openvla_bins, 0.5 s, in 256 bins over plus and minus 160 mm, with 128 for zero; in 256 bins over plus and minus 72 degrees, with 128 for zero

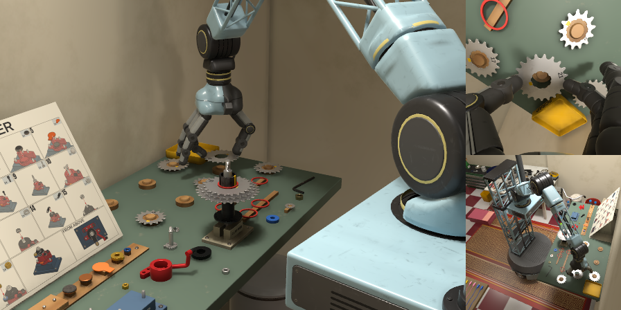R -33 -11 1569, 0 93 37, -98 8 -19, 64, tips 0 -45 169, 30 96 176, 0 42 171, -30 95 176. Camera 618, 0 -93 -36

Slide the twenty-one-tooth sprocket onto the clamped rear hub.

132 117 61 128 153 138 82 128 128 128 128 128 128 128 128 128 128 128 128
